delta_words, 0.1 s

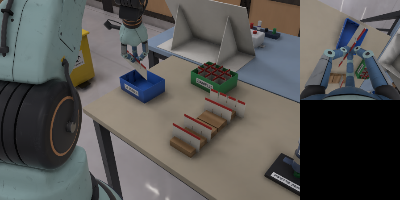R -82 481 897, -4 96 29, 80 -14 58, 0, tips 0 -9 146, 5 4 147, -6 4 146. Camera 644, -4 60 80, 100 6 0

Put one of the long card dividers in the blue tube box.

R right 1 down 20 away 22 tipnear 6 ccw 3 open 1t500511493i485490489m514492490
